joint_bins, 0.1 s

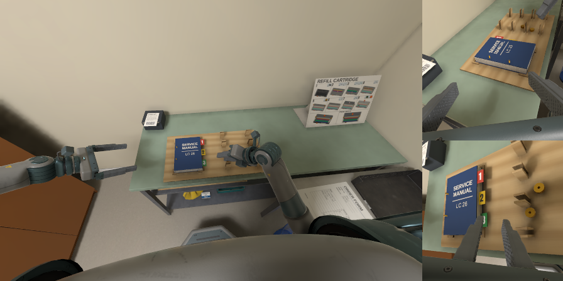R joints 0 17 -13 134 -147 87 51, 485 -117 112, 47 47 -75, -17 -78 -60, 34. L joints 81 78 -119 112 -18 19 -103, 514 310 165, 40 -75 -53, -88 -47 0, 128. Torso joints 820. Base. Head -8 53. Camera 127 -8 737, 60 -8 -80, -14 -99 0

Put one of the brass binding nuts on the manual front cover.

140 133 119 124 133 140 131 67 128 128 128 128 128 128 128 255 128 128 128 128 128 128
